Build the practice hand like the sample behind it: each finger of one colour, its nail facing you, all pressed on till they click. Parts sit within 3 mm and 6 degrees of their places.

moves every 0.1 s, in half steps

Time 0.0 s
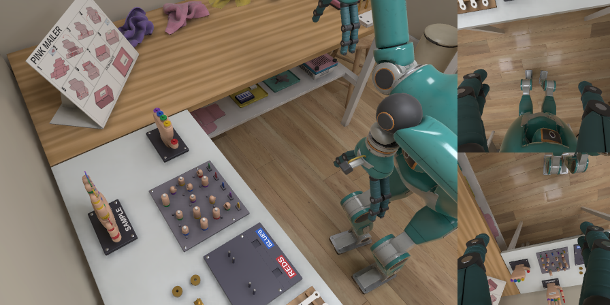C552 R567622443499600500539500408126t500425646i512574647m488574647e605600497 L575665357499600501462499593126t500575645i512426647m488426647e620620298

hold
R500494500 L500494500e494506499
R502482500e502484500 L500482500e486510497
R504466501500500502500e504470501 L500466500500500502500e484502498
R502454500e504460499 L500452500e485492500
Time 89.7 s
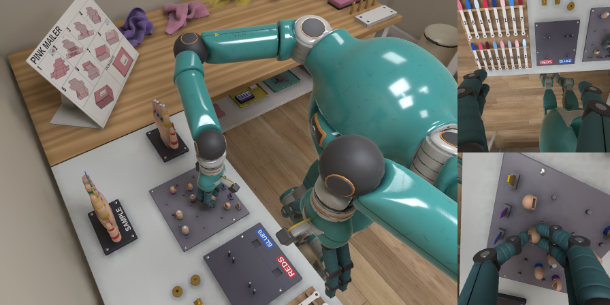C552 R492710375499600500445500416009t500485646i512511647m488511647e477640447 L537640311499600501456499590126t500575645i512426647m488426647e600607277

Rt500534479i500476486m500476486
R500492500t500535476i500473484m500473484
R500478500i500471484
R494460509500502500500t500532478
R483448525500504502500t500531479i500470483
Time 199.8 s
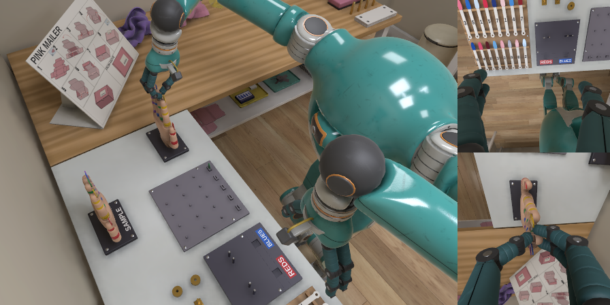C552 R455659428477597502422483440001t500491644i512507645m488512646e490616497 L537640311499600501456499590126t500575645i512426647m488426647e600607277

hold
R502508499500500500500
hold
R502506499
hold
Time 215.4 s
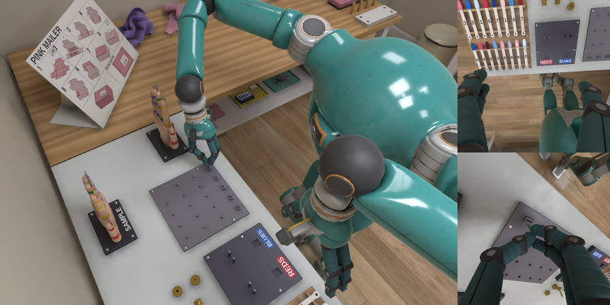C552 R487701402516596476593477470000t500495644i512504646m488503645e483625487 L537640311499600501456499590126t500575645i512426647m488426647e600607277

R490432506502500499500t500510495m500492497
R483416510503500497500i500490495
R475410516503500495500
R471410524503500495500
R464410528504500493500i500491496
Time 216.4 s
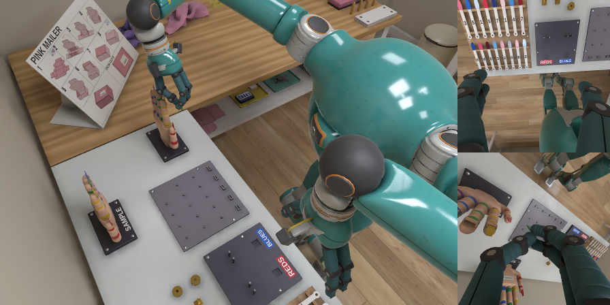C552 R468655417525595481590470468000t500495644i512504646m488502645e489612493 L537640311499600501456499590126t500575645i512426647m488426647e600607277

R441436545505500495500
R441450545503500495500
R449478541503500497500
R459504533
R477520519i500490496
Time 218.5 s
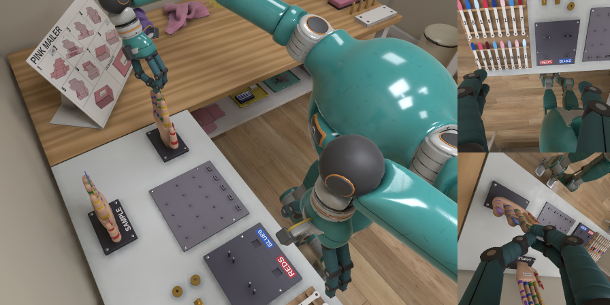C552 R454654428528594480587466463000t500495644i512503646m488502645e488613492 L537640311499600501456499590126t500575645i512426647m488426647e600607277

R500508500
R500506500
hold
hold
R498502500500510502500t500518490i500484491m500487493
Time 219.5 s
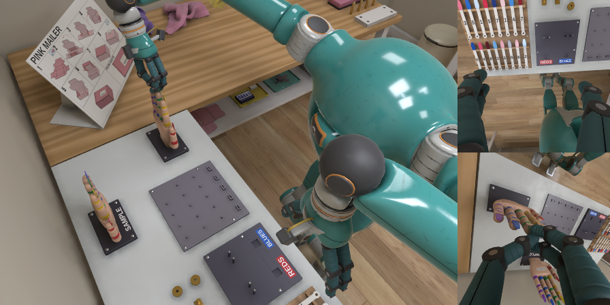C552 R453655428522594474578467446000t500499642i512503646m488496642e491613496 L537640311499600501456499590126t500575645i512426647m488426647e600607277

R494508499498514501500
R494514499
R494520499
R494522499
R495520497
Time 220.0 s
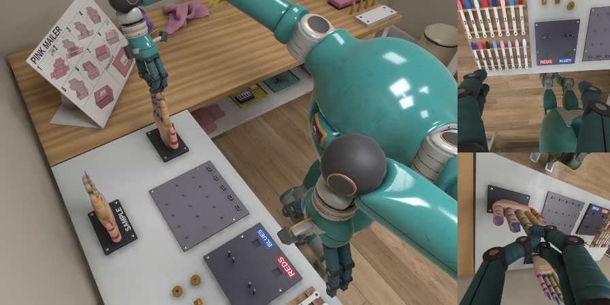C552 R453657428521594472574466442000t500501641i512504646m488494641e492613498 L537640311499600501456499590126t500575645i512426647m488426647e600607277

hold
hold
R495510497
R497502497t500525481m500484489
R497498497
R499496498
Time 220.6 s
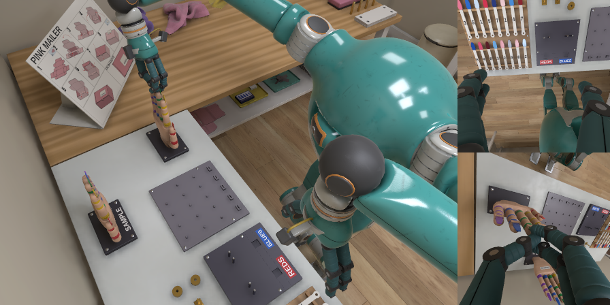C552 R453656428521594473574466442000t500502641i512504646m488494641e492613497 L537640311499600501456499590126t500575645i512426647m488426647e600607277

R499496498500500502500
hold
hold
R497498497t500522484i500475485m500487492
R497500497t500508494i500489493m500500499
Rt500490502i500505499m500515504
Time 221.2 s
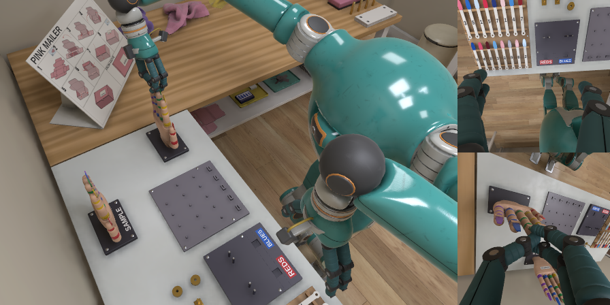C552 R453656428521594473574467442000t500500641i512504646m488495642e492613497 L537640311499600501456499590126t500575645i512426647m488426647e600607277

Rt500483505i500511501m500521505
R499500498t500481505i500512501
Rt500484505i500512502
R500492498t500489504i500509502
R500484498i500503501
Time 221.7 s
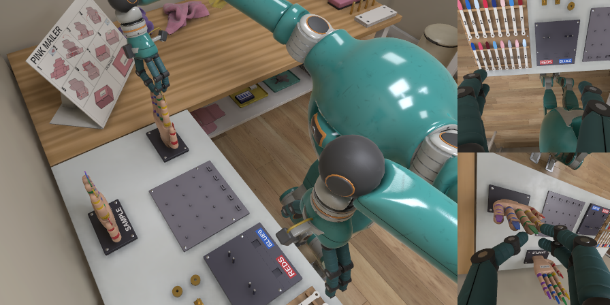C552 R453655428520594473574467442016t500483646i512518647m488514646e492613497 L537640310499600501456499590126t500575645i512426647m488426647e600607277

R500478500i500499500
R500474500t500501500i500497500
R500474500
R500478500i500498500
R500488500
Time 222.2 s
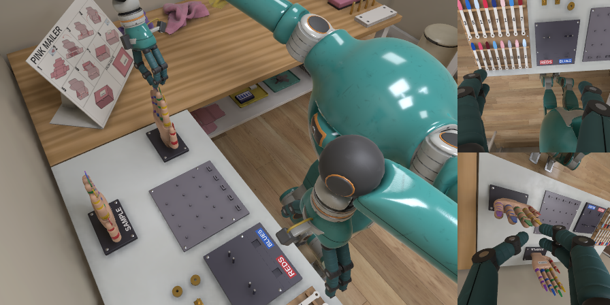C552 R453649428520594472574467442014t500484646i512515647m488515646e492611496 L537640310499600501456499590126t500575645i512426647m488426647e600607277

hold
hold
R500490500t500496500i500504500m500504501
R502480500t500488500i500512500m500512501
R509472504503502503500t500480500i500520500m500520500
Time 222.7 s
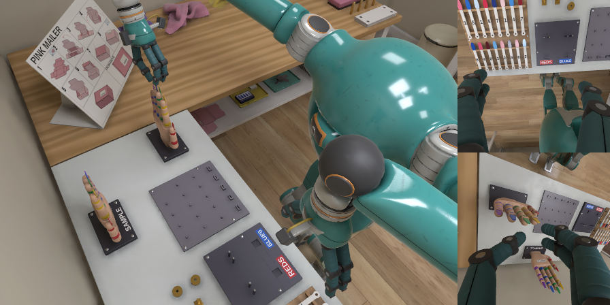C552 R453646428520594473574467442027t500477646i512521647m488522647e492610496 L537640311499600501456499590126t500575645i512426647m488426647e600607277

R518468511509504506500
R527470515515508508500
R534476519520510511500m500504500
R536480519521510514500
R536484519521510514500
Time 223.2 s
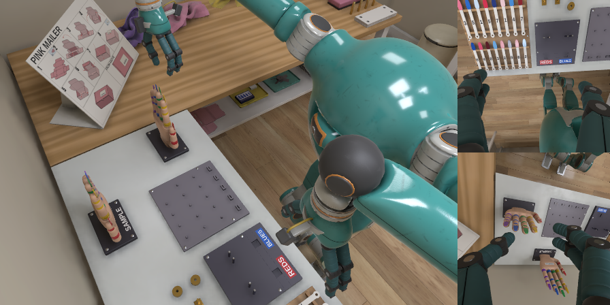C552 R461639433508599487572485432055t500464646i512535647m488535647e495607499 L537640311499600501456499590126t500575645i512426647m488426647e600607277

R536486519520510511500
R534488519518508511500
R531496518515506508500
R525502515509506504500
R515502508505504503500
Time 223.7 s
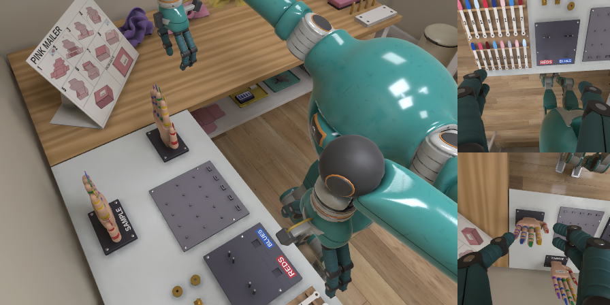C552 R469638438500600499567500426055t500464646i512535647m488535647e498605502 L537640311499600501456499590126t500575645i512426647m488426647e600607277

R505500503
hold
hold
hold
hold
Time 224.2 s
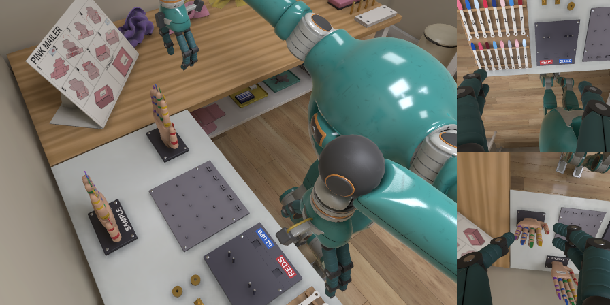C552 R470638438499600500567501426055t500464646i512535647m488535647e498605502 L537640311499600501456499590126t500575645i512426647m488426647e600607277

hold
hold
hold
hold
hold
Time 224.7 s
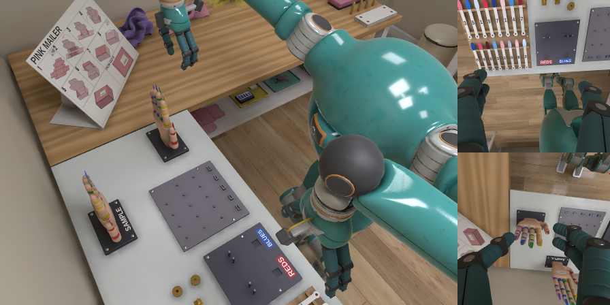C552 R470638438499600500567500426055t500464646i512535647m488535647e498605502 L537640311499600501456499590126t500575645i512426647m488426647e600607277

done
